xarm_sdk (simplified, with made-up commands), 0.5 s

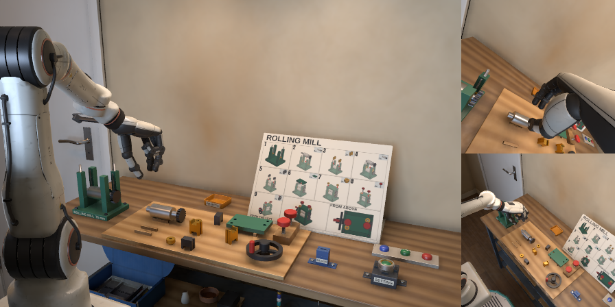R 577 140 191, 10 -16 -98, 98 -14 13, 36, tips 21 38 177, 34 95 178, 9 95 178, -14 57 94, -30 56 85. Base. Camera -454 -642 609, 87 41 -28, 43 -90 0
arm.set_servo_cartesian([576.9, 139.9, 190.6, 172.7, 8.5, 80.7])
arm.set_gripper_position(223)
arm.move_thumb(21.5, 38.0, 176.8)
arm.move_index(33.7, 95.0, 178.1)
arm.move_middle(9.1, 95.0, 177.7)
arm.move_ring(-13.9, 57.1, 93.8)
arm.move_little(-30.2, 55.5, 84.7)
base.move(0.0, 0.0, 0.0)

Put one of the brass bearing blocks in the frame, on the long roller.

arm.set_servo_cartesian([568.9, 8.7, 149.6, 180.0, 0.8, 82.0])
arm.set_gripper_position(219)
arm.move_thumb(21.6, 38.0, 176.9)
arm.move_index(33.7, 94.7, 178.2)
arm.move_middle(9.0, 94.8, 177.9)
arm.move_ring(-14.0, 57.5, 93.1)
arm.move_little(-29.5, 55.5, 84.8)
base.move(-0.1, -0.1, 0.0)
